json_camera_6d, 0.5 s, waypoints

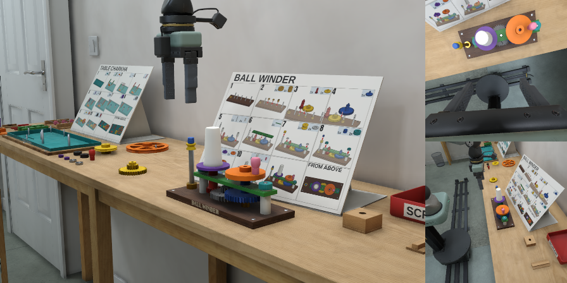R -65 -91 1043, 1 98 17, 49 15 -86, 86. Base. Camera 328, -1 -98 -17
{"arm": {"position": [-0.065, -0.091, 1.043], "rotation": [0.873, -0.097, 0.478, 0.488, 0.146, -0.861], "gripper": 0.086}, "base": [0.000, 0.000, 0.000]}

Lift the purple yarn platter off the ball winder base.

{"arm": {"position": [-0.021, -0.068, 1.091], "rotation": [0.926, 0.057, -0.372, -0.376, 0.164, -0.912], "gripper": 0.086}, "base": [0.000, 0.000, 0.000]}
